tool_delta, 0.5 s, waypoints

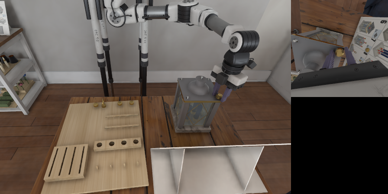R 312 422 486, 0 100 -1, 51 -1 -86, 33. Base. Camera 646, 2 67 74, 100 -3 0

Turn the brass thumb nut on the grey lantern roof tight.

R500500500500500462469
